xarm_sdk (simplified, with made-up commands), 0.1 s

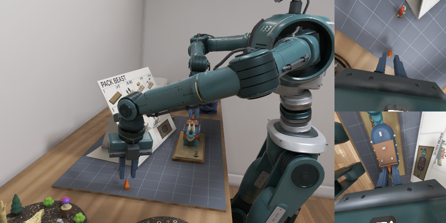R 327 -34 116, 0 0 -100, 100 1 0, 11. L 477 365 57, 9 -18 -98, -90 -44 0, 21. Base. Camera 281 1112 461, 12 -95 -28, -99 -15 7
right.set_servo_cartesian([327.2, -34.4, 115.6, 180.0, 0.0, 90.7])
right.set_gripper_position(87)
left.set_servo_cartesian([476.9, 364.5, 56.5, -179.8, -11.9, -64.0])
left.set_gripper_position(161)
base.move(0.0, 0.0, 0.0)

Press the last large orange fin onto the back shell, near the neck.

right.set_servo_cartesian([327.6, -33.5, 105.1, 180.3, -0.2, 90.6])
right.set_gripper_position(0)
left.set_servo_cartesian([477.6, 364.5, 35.8, -179.9, -11.8, -63.6])
base.move(0.0, 0.3, 0.0)
